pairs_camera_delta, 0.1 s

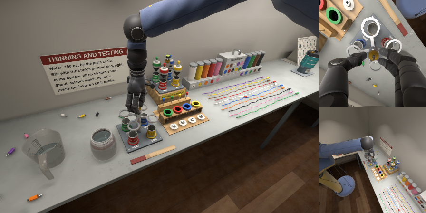R -106 0 781, -7 76 64, -38 57 -72, 32, tips 0 -28 176, 15 26 178, -15 27 178. Base. Camera 695, 7 -77 -63

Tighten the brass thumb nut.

position x=-1 y=+0 z=-1 rotation rx=+1.6 ry=-19.3 rz=-15.8 grip=+1 thumb thumb_x=+0 thumb_y=+0 thumb_z=+0 index index_x=+0 index_y=+0 index_z=-1 middle middle_x=+0 middle_y=+0 middle_z=+0 | base forward=+0 left=+0 turn_left=+0.0
